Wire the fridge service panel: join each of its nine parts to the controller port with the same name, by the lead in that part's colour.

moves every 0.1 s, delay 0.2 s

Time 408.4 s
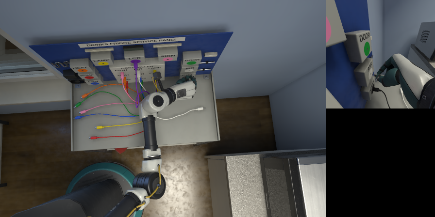C580 R533771333524573564596474494000t516540623i516553624m507544566r490542559l479541553e491753224

Rt500508497i501492497r500500499l500500499
Rt501513495i502487495m500500497r500500497l501500497
Ri502487495
Rt501506498i501493498r500500498
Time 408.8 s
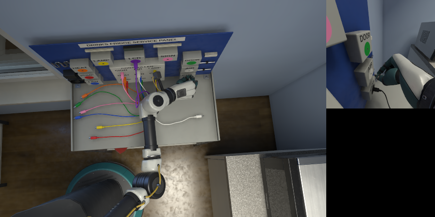C580 R533771333524573564596474493000t515541624i516553625m507544574r490540566l478539560e490753224

R499497496t501502499i501497499
R499497492t500493500i499506500m500500502r500500501l500500501
R501496487t500488500i499512500m500500503r500500502l500500502
R501495483t500488500i498512500
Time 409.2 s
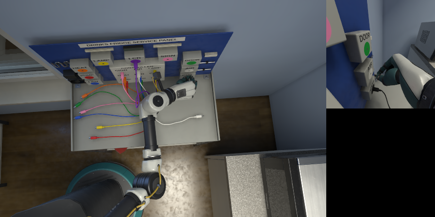C580 R533771333524573565596474494000t515541624i517552625m507544571r490540563l479539557e491753223

R501496482497498497500r500500502l500500502
R502498484495495493500t500497500
R504501482491493488500
R506504480489491485500
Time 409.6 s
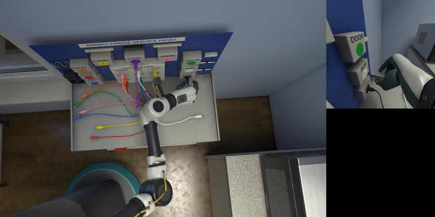C580 R534770327524573563596472496010t515529624i515564625m507544574r490540566l479539559e497751218

R508507476486489483500
R509510474484488481500
R508512473483487480500
R508514474482487480500
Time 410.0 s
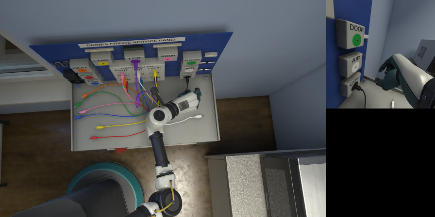C580 R537773318533577555587453514010t515529624i515564625m507544574r490540566l479539560e505747209

R507516477481487481500
R507517480481487481500
R505518483480487482500
R504519485480487483500
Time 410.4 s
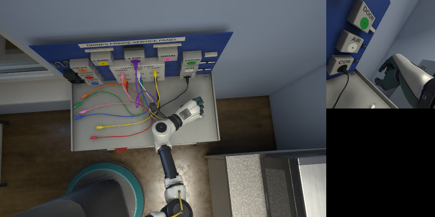C580 R541779308545579542567439542010t515529624i515564625m507544574r490540566l479539560e514737200

R503519488479486484500
R503519491478486485500
R502519494477486486500
R502521495477486487500
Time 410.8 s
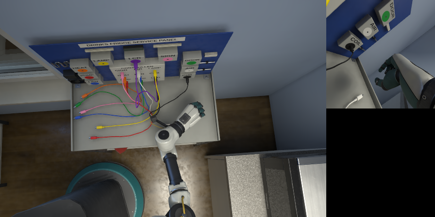C580 R543787302556577531545440566010t515529624i515564625m507544574r490540566l479539560e516734196

R501521496477486487500
R501522496478486487500
R500522497478485487500
R500522498478486488500
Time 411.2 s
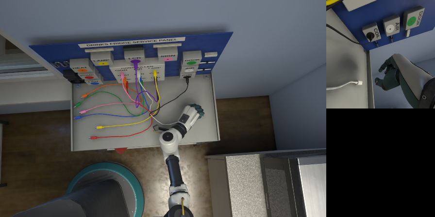C580 R545796299567573517517462591010t515529624i515564625m507544574r490540566l479539560e515737195

R499520498481487489500
R498517499484489491500
R499512499488492493500
R499508500492494495500
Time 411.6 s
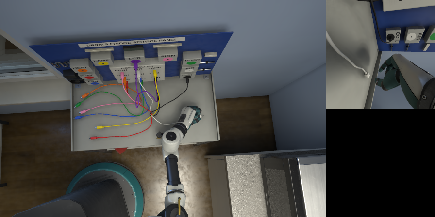C580 R546805298575565511495488599010t515529624i515564625m507544574r490540566l479539560e510744194

R499503500496496497500
R499501499
R499499500499500500500
R499499500499500500500
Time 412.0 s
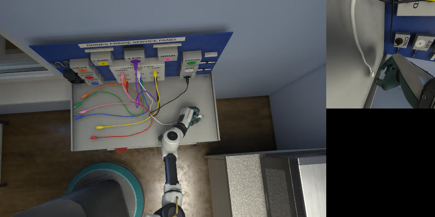C580 R546808298578562511487498599010t515529624i515564625m507544574r490540566l479539560e508747195

hold
hold
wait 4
R499503500
R499509500499501500500
